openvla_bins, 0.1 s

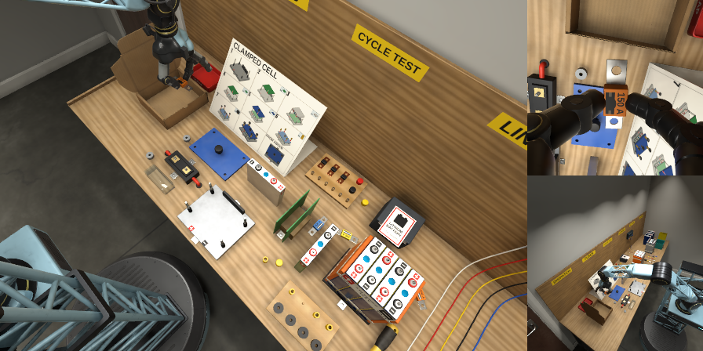R -273 -317 939, -5 45 89, 61 -69 38, 19, tips 0 -22 175, 30 95 176, 0 20 177, -30 99 175. Base. Camera 1712, 4 -45 -89

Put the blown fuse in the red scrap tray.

128 128 128 128 128 128 7 128 128 128 128 128 128 128 128 128 128 128 128 144 128 128
